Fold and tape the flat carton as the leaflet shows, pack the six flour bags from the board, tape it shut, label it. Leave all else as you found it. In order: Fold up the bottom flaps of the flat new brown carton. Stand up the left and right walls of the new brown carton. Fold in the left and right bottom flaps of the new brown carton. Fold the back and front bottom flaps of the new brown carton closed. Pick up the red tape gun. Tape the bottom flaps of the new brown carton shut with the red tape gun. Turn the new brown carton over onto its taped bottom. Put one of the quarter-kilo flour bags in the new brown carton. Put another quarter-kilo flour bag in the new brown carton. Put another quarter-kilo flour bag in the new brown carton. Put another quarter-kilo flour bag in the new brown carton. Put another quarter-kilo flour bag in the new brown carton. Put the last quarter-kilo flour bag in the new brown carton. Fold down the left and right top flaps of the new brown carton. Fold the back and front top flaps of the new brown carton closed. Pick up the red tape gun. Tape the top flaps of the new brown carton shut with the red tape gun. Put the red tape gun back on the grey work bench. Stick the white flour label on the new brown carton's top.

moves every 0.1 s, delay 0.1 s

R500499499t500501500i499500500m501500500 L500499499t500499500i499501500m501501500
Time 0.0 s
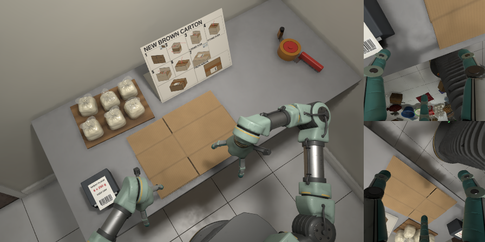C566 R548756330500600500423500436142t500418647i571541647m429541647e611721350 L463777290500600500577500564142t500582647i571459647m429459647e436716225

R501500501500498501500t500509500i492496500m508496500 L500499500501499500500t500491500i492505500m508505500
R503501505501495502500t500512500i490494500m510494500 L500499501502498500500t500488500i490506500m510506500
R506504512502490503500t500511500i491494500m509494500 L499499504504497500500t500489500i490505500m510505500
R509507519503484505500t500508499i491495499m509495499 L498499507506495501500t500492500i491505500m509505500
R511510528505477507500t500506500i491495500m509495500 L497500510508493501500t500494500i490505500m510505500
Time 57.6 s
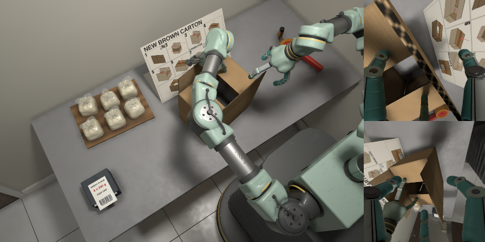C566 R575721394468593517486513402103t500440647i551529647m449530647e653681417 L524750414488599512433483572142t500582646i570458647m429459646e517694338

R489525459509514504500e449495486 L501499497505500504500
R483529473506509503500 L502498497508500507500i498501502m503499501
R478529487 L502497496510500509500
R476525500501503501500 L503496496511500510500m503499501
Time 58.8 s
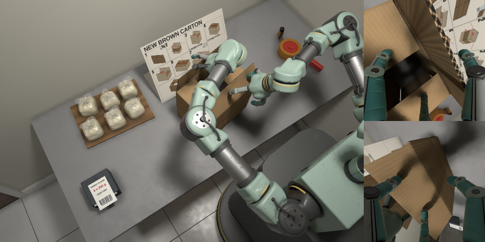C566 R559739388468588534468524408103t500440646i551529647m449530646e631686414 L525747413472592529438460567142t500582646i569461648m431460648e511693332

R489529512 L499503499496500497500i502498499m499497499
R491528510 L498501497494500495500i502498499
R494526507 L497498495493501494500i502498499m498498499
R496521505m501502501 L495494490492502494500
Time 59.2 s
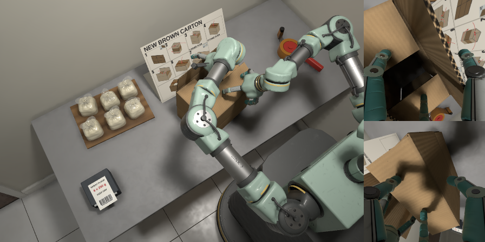C566 R555747392467588534468523408104t500440646i551529647m447529646e629693415 L524747413475593526437464568142t500583647i570460647m430458647e512693333

R497516503 L492489486493503494500m499499499
R498510502t500501501m502502501 L490484480493507494500m500500499
L489481476494511495500t500499500i500501500m500501500
L489481474494517496500m500502500
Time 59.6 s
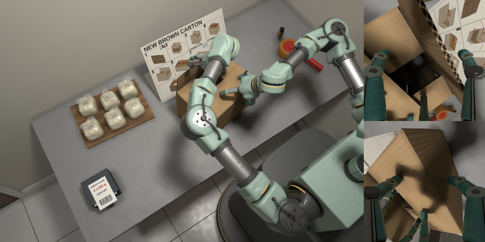C566 R554752394467588534468523408103t500440647i551529647m448529647e629696416 L523745410481596519437473573142t500582647i571458646m429457646e511691332

Rm501502500 L489484473495522497500t500500499
Rt500501500 L489486472495525498500
L490487472495526498500t500501500
Rm501502500 L490487473495526498500
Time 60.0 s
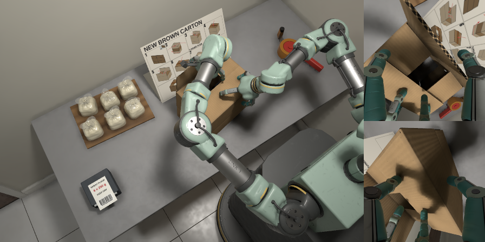C566 R554753394467588534468523408103t500440647i551529647m448529647e629697416 L520740402489598516452480586142t500581646i571459646m429459647e506688325

R501502500500500499500t500501499 L490488473495526498500
L491489475495527498500
L492492476495527498500
R501501499m501502501 L494495478495527498500t500498501
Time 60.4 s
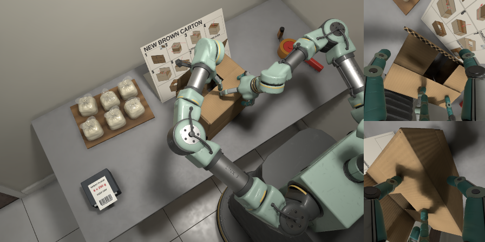C566 R553753394466588534468523408103t500441646i551529647m448530646e629697416 L516737394495599514478485596142t500584646i571459646m429459647e502685318

Rt500499500 L496498480495527498500
Rm501500501 L498502481495526498500t500497501
L500506482495525499500t500496501
Rm502498501 L503512481495522500500t500495502
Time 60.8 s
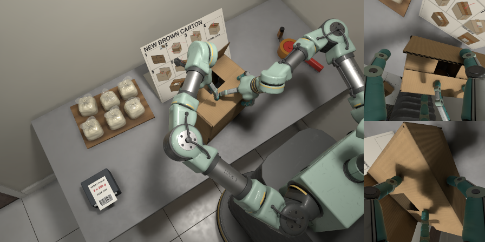C566 R553753394466588534468523408104t500441646i551529647m448532647e629697416 L514736388500600509505491599142t500585646i571459646m429459647e500684314

L507517481495518501500e494510497
Rm502497500 L510522482495513501500t500491504
Rm502497500 L512526484494509501500t500489504
L511528486494505501500t500488505
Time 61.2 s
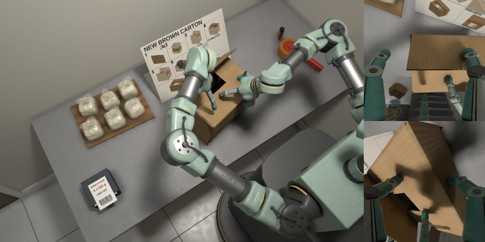C566 R553753393467588534468523408106t500440646i553530646m448532647e629697416 L515739383501600506525494597142t500588644i571459646m429459647e498685311

Ri498499500m503497500 L510527489494503502500t500488505
Ri497499500 L507523492t500487505
Rm504497501 L505518494495500502500
Rm504497501 Lt500488504
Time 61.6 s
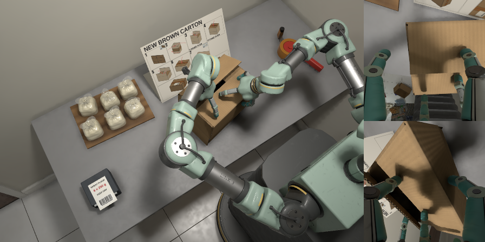C566 R553753394467588534468523408105t500440646i552530646m447531646e628697416 L518746380500600503530497595142t500585646i571459646m429459647e496689311

Rm505497501 Lt500488504
Ri498500501
Rm505496501 Lt500489503
Rm506496501 Lt500490503
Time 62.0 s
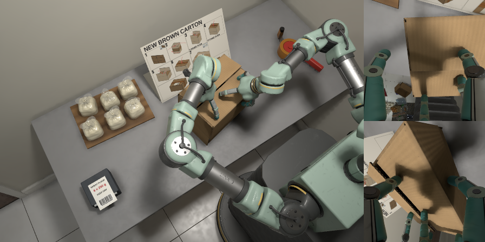C566 R553753394467588534468523408105t500440646i552530646m447531646e628697416 L519748379500600501530499595142t500581647i571459646m429459647e497689311

hold
Lt500493502
R503499501m506497501 L500501499
R504495501i497499500m507497501 L499498499t500494502
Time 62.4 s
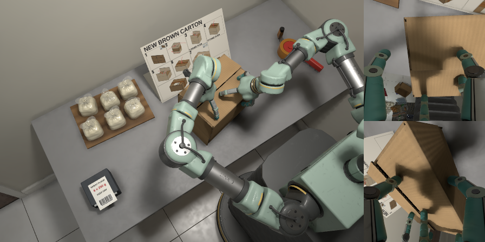C566 R553753394467588534468523408105t500440646i552530647m447530647e628697416 L519748379500600501530499595142t500579647i571459646m429459647e497689312

R507488500 L497491499
R510478498 L495481499t500495501
R513467496t500499500i499499500m505499500 L493470500t500496501
R515455494i502500500 L491457501t500497501
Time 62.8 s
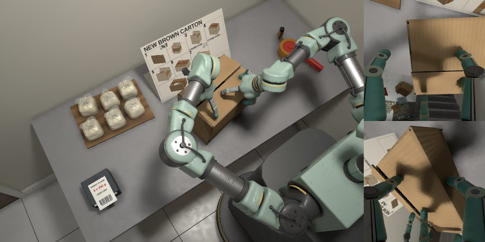C566 R555749394467588534468523408101t500440646i550530647m449528647e630695416 L517745379500600500530500595142t500578648i571459646m429459647e497688311

R517447496500499499500t500493500i508504499m496504500 L491449503t500499501
R520445500500497498500t500490501i511506500m490507501 L493446504
R525450509501494496500t500496500i505503500m492504500 L496451504t500502499
R531460521501490494500t500493500i507504500m490505499 L498461503t500504498
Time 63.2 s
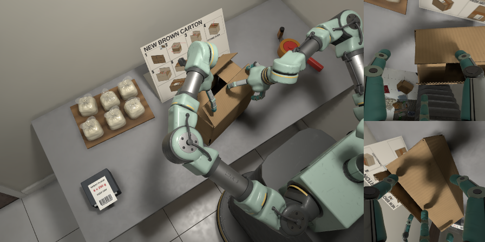C566 R560734393467588534469524408117t500432647i558534647m445533648e634686415 L514731380500600499529501596142t500577649i571459646m429459647e500679311

R537473534502486492500 L499473502t500505498
R543484545502483490500 L500484501
R547492552502480489500t500499500 L501492500500500500500
R549496556502479488500
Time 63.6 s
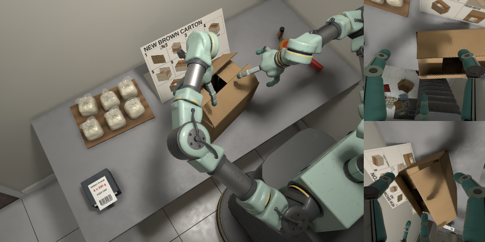C566 R571726403471590531485527405130t500427647i563536647m437536647e648680416 L514723381499600499529501596142t500582647i571459646m429459647e504673312

R550498557501478489500 L501498499
R550499558501477489500
R550499558501477489500
R549499558501477489500
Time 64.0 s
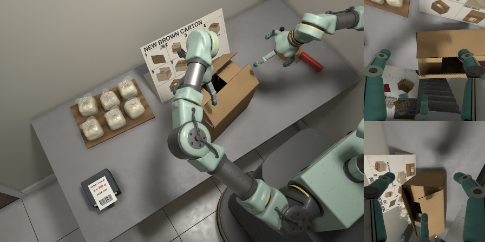C566 R586726421475594525511528405130t500427647i563537647m437537647e667682418 L514722381499600499529501596142t500582647i571459646m429459647e504673312

R549498557501477489500
R549498557501477490500
R549498557501476490500
R550499558500476491500
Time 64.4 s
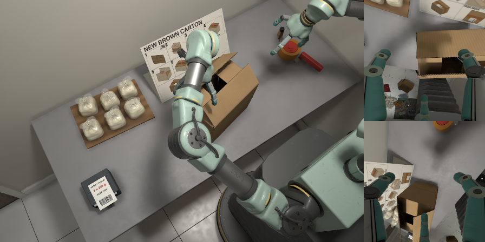C566 R601726439480596520537526411130t500427647i563537647m437537647e680684417 L514722381499600499529501596142t500582647i571459646m429459647e504673312

R550499557500476491500
R550500557500476491500
R548502556500475491500
R545508552499475491500
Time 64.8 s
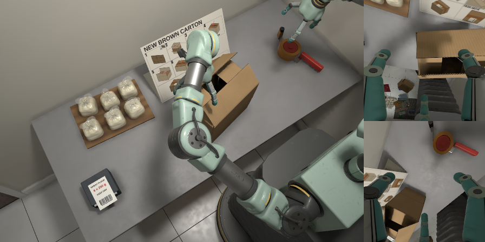C566 R617726457485598515560521423130t500427647i563537647m437537647e686684415 L514722381499600499529501596142t500582647i571459646m429459647e504673312

R540518546499475492500
R533532539499475492500
R527545531498475493500
R520557524498475493500
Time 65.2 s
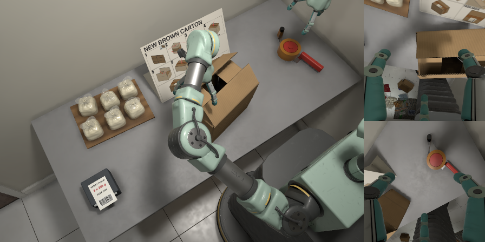C566 R629733471490599509580514441130t500427647i563537647m437537647e685685416 L514722381499600499529501596142t500582647i571459646m429459647e504673312

R516565518498476493500
R513569515497476494500
R512568513497477494500
R511563511497479495500
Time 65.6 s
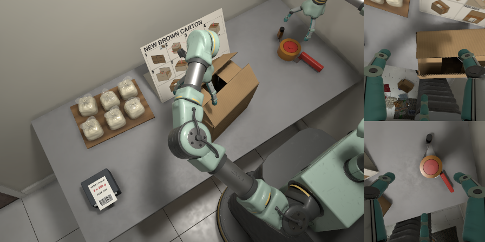C566 R635753478495600504593506464130t500427647i563537647m437537647e682694419 L514722381499600499529501596142t500582647i571459646m429459647e504673312

R509553508498482496500
R507540506499486497500
R504526503499490498500
R502514501
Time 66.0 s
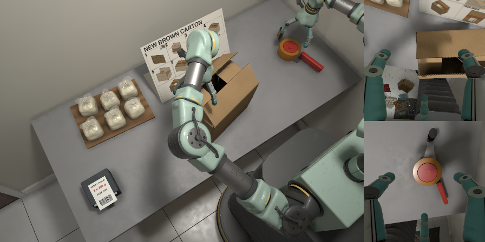C566 R638769481499600500598501482130t500427647i563537647m437537647e678702422 L514722381499600499529501596142t500582647i571459646m429459647e504673312

hold
hold
hold
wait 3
R499497497 L499499498
